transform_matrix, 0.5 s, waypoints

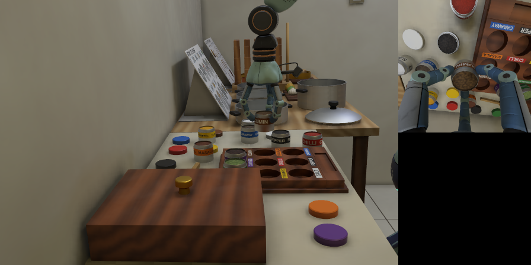R 378 -15 109, 0 -1 -100, 25 97 -1, 48, tips 0 -31 146, 28 16 146, -28 17 146. Base. Camera 299 1046 367, 23 -93 -27, -97 -23 -6
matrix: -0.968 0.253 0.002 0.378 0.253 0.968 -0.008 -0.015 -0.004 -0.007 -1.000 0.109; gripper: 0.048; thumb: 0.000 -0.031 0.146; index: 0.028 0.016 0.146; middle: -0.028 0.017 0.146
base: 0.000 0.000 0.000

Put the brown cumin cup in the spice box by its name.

matrix: -0.968 0.253 0.007 0.443 0.253 0.968 0.001 0.062 -0.006 0.003 -1.000 0.093; gripper: 0.032; thumb: 0.000 -0.019 0.142; index: 0.012 0.007 0.140; middle: -0.013 0.007 0.140
